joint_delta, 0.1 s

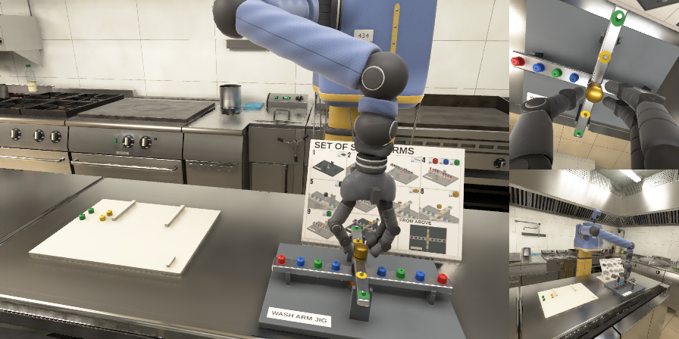R joints 89 22 -107 80 -73 2 47, 859 -84 131, 0 0 -100, -21 98 0, 33, tips 0 -29 176, 15 27 178, -15 27 178. Torso joints 900. Base. Camera 1563 -193 565, -92 -17 -36, -18 98 0

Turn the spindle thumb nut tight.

R527492455505532529265499t500500500i500500500m500500500 T498 B500500500
